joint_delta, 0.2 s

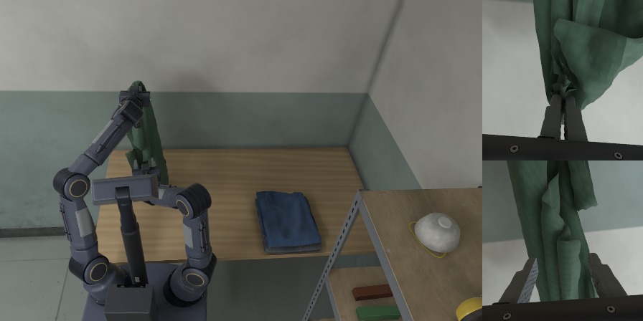R joints -74 25 -31 119 52 -39 -41, 493 53 381, 96 24 -17, -24 97 0, 60. L joints -37 25 5 54 -69 53 46, 624 70 662, 97 5 -22, -5 100 0, 4. Torso joints 518. Base. Camera -730 -224 1603, 71 -8 -70, -3 -100 8

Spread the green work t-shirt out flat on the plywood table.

R520523502470490517509490 L499500499501498499502496 B500500500
